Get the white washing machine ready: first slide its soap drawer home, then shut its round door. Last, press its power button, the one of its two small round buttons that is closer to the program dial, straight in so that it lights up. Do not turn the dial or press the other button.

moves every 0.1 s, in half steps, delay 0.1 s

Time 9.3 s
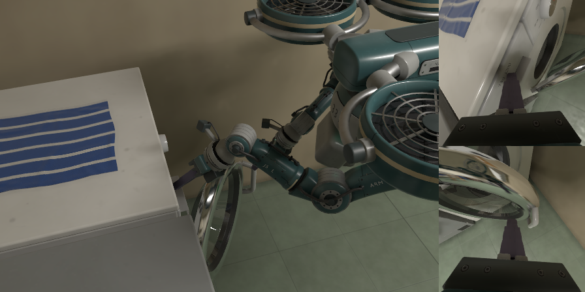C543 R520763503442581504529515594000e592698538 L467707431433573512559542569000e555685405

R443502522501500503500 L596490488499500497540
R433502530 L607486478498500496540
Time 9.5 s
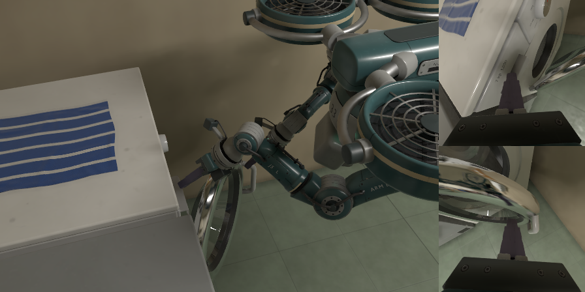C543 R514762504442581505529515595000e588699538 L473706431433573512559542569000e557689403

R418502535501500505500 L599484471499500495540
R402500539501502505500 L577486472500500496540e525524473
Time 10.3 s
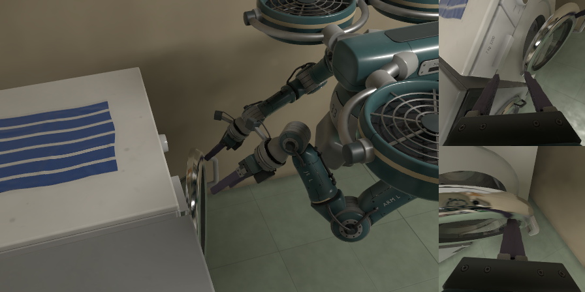C543 R480763515436577506529516594000e565700536 L496702425435575512560541569061e565698397

R433500499
R445500498501500503500
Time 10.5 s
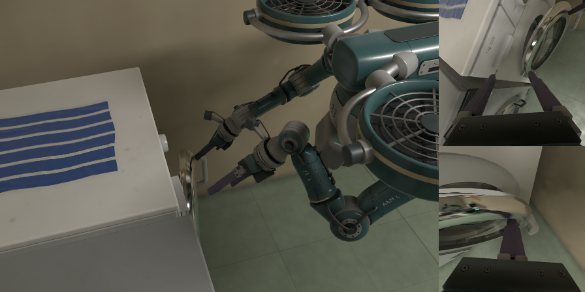C543 R472763516435576506528516595000e559700532 L495702425435575512560541569079e565698397

R453498497501500503500
R460498497
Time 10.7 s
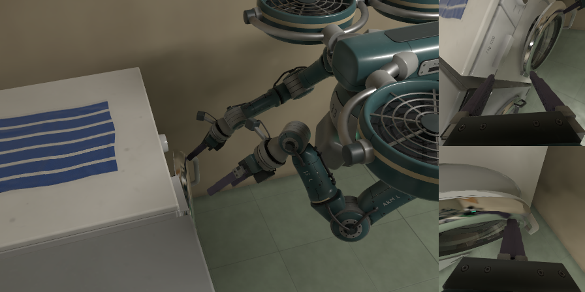C543 R465763515434575507528516595000e553700528 L496702425435575512560541569080e566698397

R464500497501500503500 L502500501
R469500498
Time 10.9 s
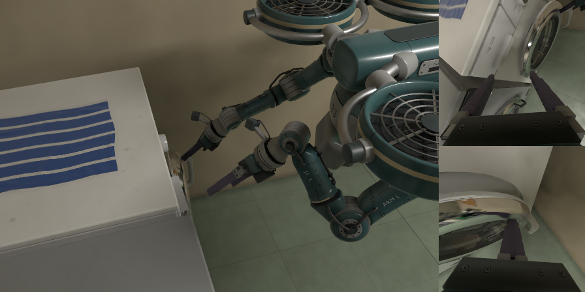C543 R461763515434575507528516595000e550700526 L496702425435575512560541569080e566698397

R472500497
R474500496
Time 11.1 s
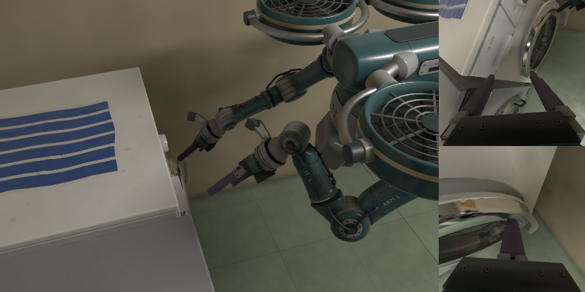C543 R459763515433574507528516595000e549699525 L496702425435575512560541569080e566698397

R473498495
R471500494 L494498499
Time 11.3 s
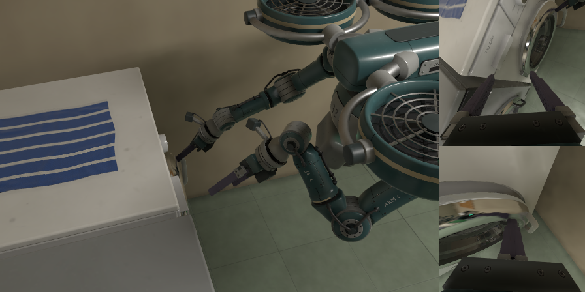C543 R458763515434575507528516595000e547699524 L496702425435575512560541569080e566698397

R469500493
R473500495
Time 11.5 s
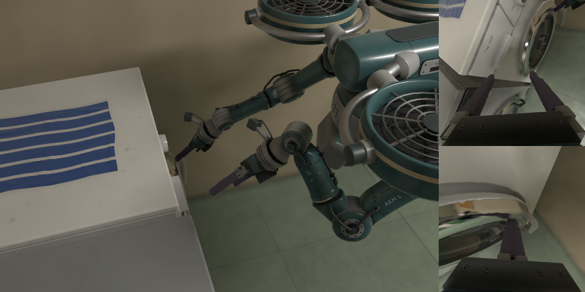C543 R457763514434575507528516595000e546698523 L497702425435575512560541569080e566698397

hold
hold
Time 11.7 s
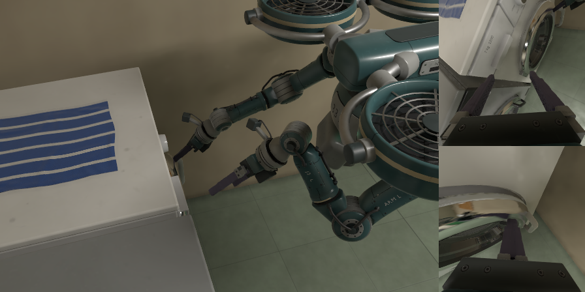C543 R455763514434575507528516595000e545698521 L496702425435575512560541569080e566698397

hold
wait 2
L489496498
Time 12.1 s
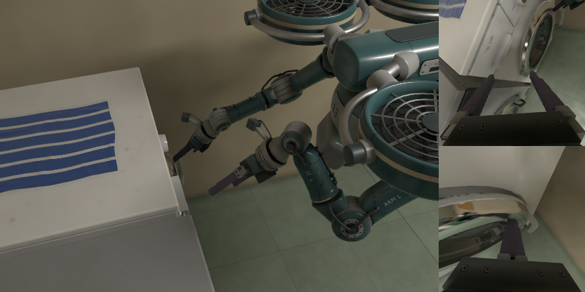C543 R455763514434575507528516595000e545698521 L496702425435575512560541569080e566698397

L488494497
hold
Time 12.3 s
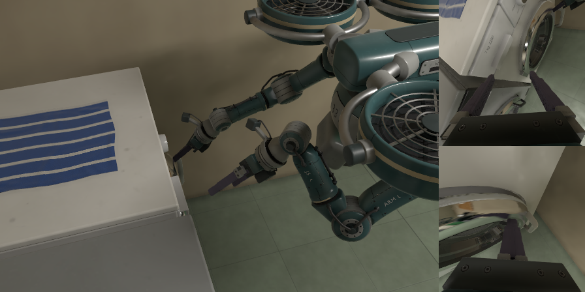C543 R455763514434575507528516595000e545698521 L496702425435575512560541569080e565698397

hold
hold
R503488502500500504500
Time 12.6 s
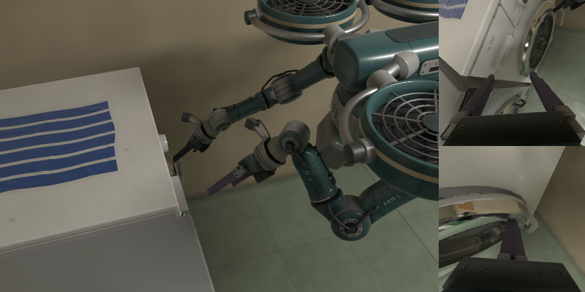C543 R455763514434575507528516595000e545698521 L496702425435575512560541569080e565697397

R519472507498498508500e539508535
R536450514495496509500e557500560
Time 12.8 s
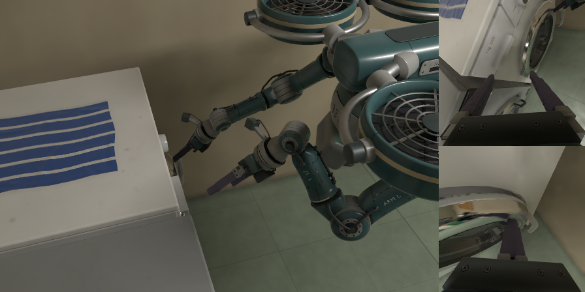C543 R455762514433574507528517595000e546698522 L495702425435575512560541569080e565698397

R545434518495494509500
R528416512494494510500
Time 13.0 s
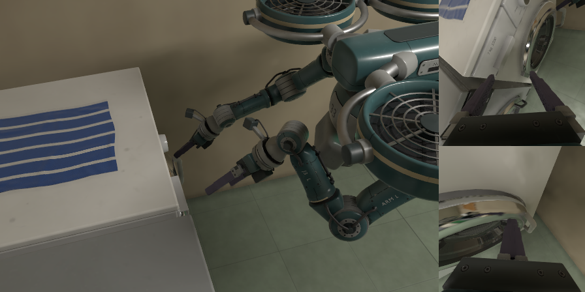C543 R458758515431572505526519595000e551699527 L495701424435575512560541569080e565697397

R504402505495492513500
R481398500492492514500
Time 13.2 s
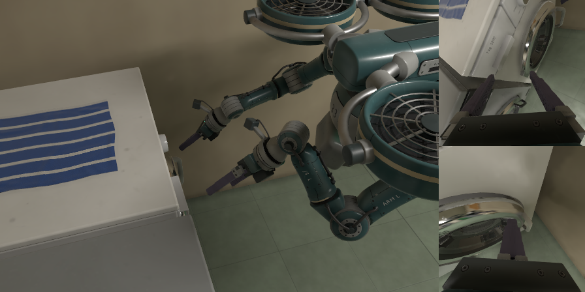C543 R462748517427569501523522595000e556695537 L495701425435575512560541569080e565697397

R471398499493492512500
R465402496493494512500
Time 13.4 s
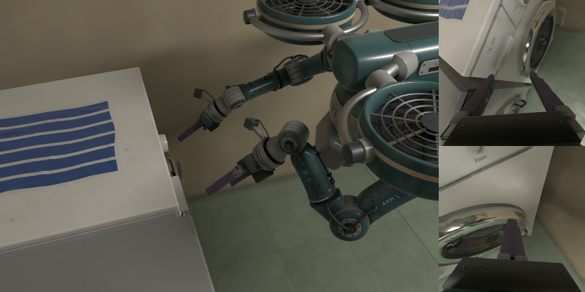C543 R460737517424565497519526595000e555690540 L495701424435575512560541569080e565697397

R464410495495494513500
R465422493496494511500e482480503
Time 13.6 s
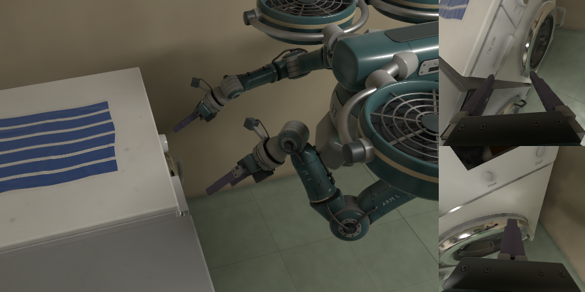C543 R456728516422562495516528595000e553687542 L495701425435575512560541569080e565697397

R467438492495494509500
R472456492496496507500
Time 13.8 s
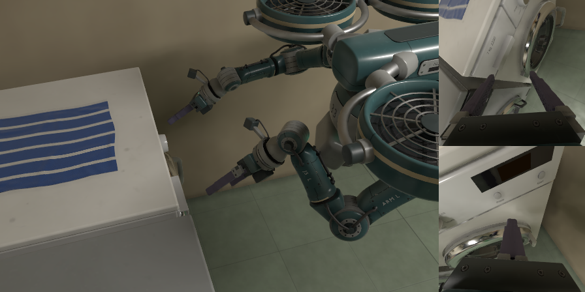C543 R454722516420560493514530595000e553686542 L495701425435575512560541569080e565697397

R480470495
R488484497499498502500
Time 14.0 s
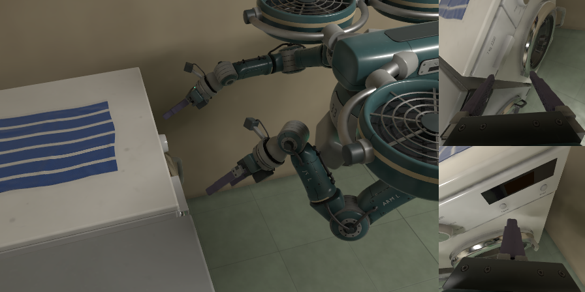C543 R451717515419558490512532594000e551685542 L495701424435575512560541569080e565697397

hold
hold
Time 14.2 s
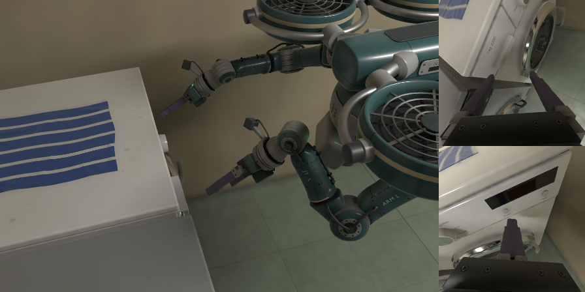C543 R449715515419557490511532594000e550684541 L495701424435575512560541569080e565697397

hold
R487500495
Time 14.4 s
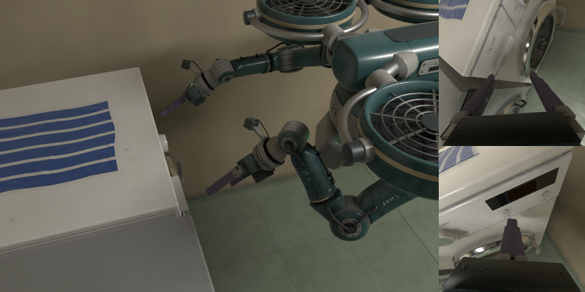C543 R449715515419557489510532594000e549684541 L495701424435575512560541569080e565697397

R476498490
R469498489
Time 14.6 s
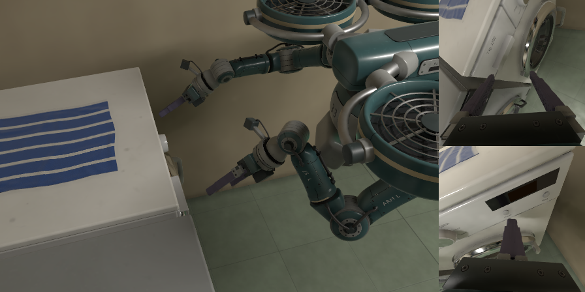C543 R447715514419557489510532594000e548685539 L495701425435575512560541569080e565697397

R473500491
R480500495
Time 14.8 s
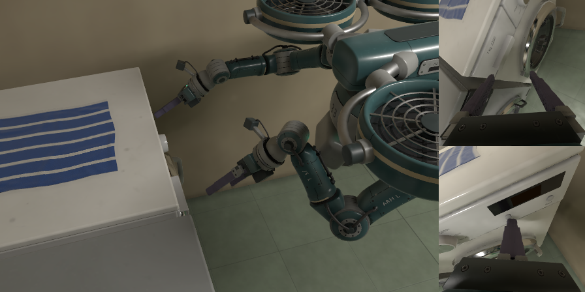C543 R445715513419557489511532594000e546685538 L495701424435575512560541569080e565697397

R484500495
hold
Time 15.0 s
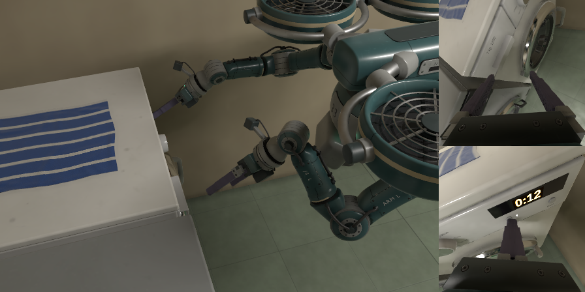C543 R444715513419558489511532594000e545685537 L495702425435575512560541569080e565697397

R489500496
hold
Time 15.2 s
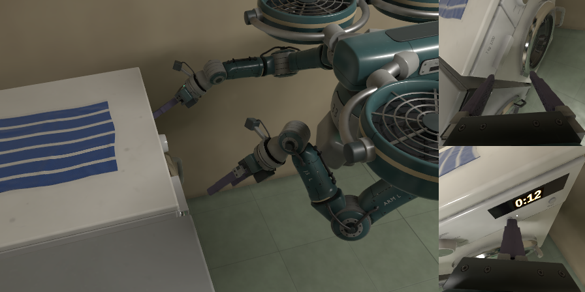C543 R443715513419558490511532594000e544685536 L496702425435575512560541569080e565697397

hold
R508500502499500497500
R530498509501500491540
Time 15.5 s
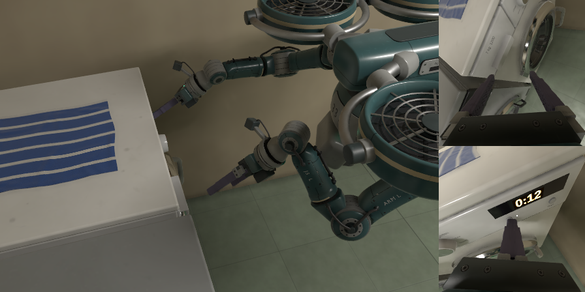C543 R444715513419558489511532594000e544685537 L495702425435575512560541569080e565697397

R560494517502500485540
R585490525502500480540e543464553
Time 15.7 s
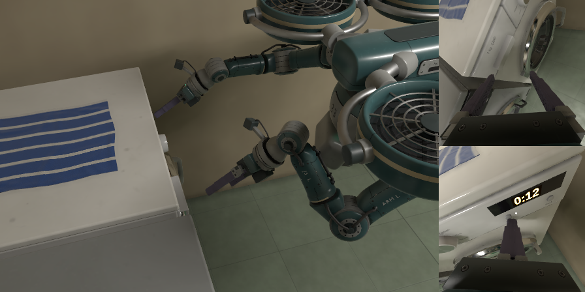C543 R447715514421560490512531594000e545684538 L495701424435575512560541569080e565697397

R593484528503500479540
R588480525504500477540
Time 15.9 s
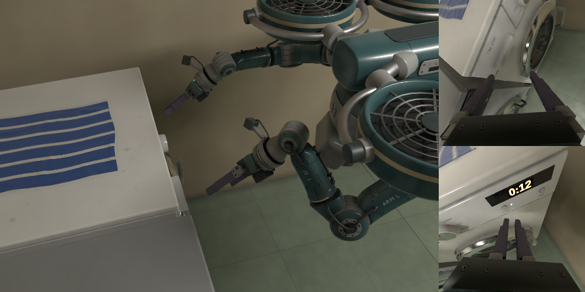C543 R458713517426567491514529595022e552678546 L495701425435575512560541569080e565697397

R570482519502500480540
R551486512501500487540
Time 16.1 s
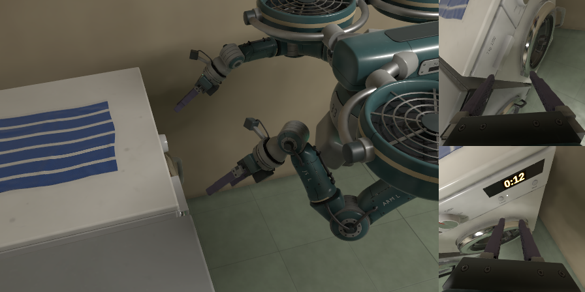C543 R465711519431572492516527595040e555672551 L495701425435575512560541569080e565697397

R529494506501500491540
R511498502
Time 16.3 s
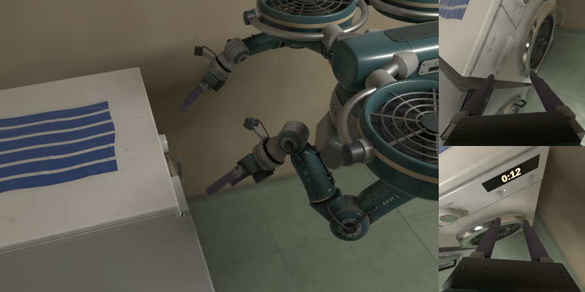C543 R468710520432573492517526595054e556669552 L495701425435575512560541569080e565697397

hold
hold
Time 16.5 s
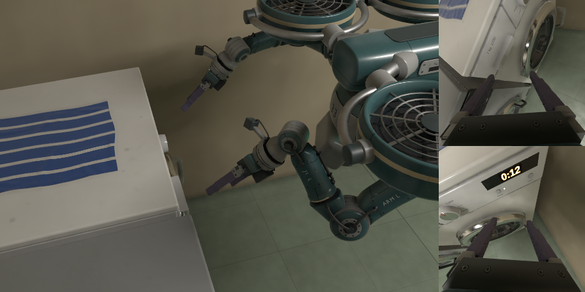C543 R468710520433574492517526595076e556667553 L495701424435575512560541569080e565697397

hold
hold
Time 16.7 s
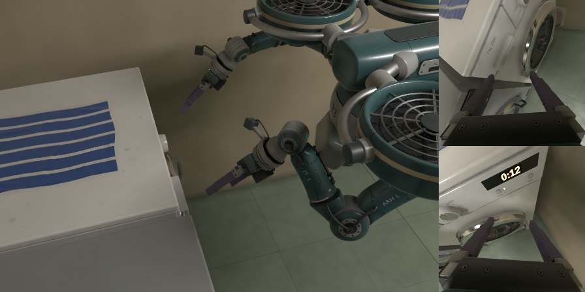C543 R468710520434574492517526595080e556667553 L495701425435575512560541569080e565697397

hold
hold
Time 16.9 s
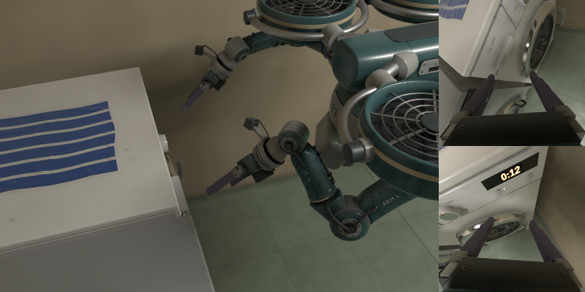C543 R468710520434574492517526595080e556667553 L495701425435575512560541569080e565697397

hold
hold
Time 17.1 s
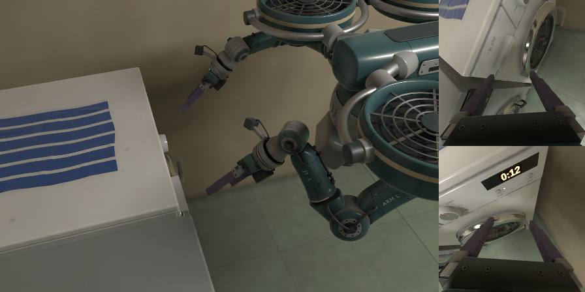C543 R468710520434574492517526595080e556667553 L495701425435575512560541569080e565697397

hold
hold
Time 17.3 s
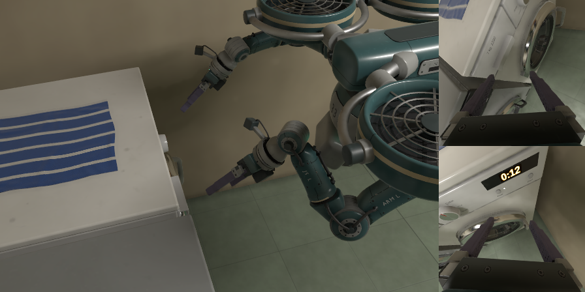C543 R468710520434574492517526595080e556667553 L495701425435575512560541569080e565697397

hold
hold
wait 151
done
